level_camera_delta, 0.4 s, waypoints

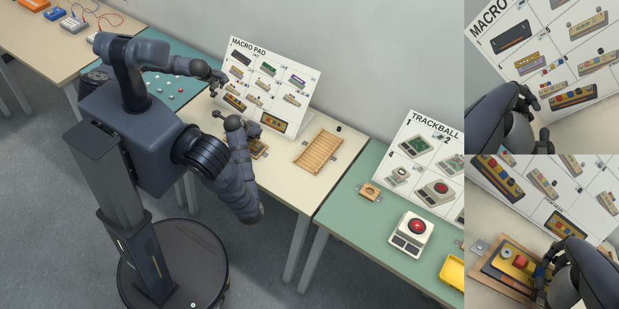R 55 1211 1032, 0 100 0, 64 0 77, 6, tips 19 32 107, 19 60 108, 7 45 62, -10 43 56, -22 41 51. L -66 1123 1226, 0 100 0, -47 0 -88, 17, tips 17 -24 107, 17 -69 108, 7 -43 74, -10 -41 66, -21 -39 59. Base. Camera 1236, -1 78 62, 100 1 0

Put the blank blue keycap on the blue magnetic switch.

R500496500500500500506t500495501i500504500m500499501r500500500l501499501 L500500500500500500501t500500500i500500500m500500500r500500500l501500500 B500500500
